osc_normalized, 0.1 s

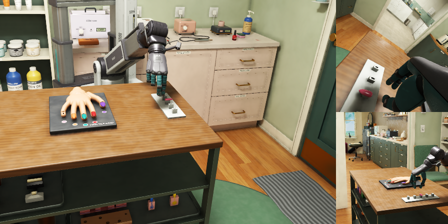R 678 -149 71, 3 -1 -100, 83 -55 3, 21, tips 15 29 122, 23 65 123, 6 66 123, -8 32 78, -18 32 70. Camera 1547 -851 524, -68 59 -44, 63 78 6

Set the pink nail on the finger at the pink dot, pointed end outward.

[0.006, 0.054, -0.026, -0.003, 0.001, 0.093, 0.54, 0.000, 0.000, 0.000, 0.000, 0.000, 0.000, 0.000, 0.000, 0.000, 0.000, 0.000, 0.000, 0.000, 0.000, 0.000]
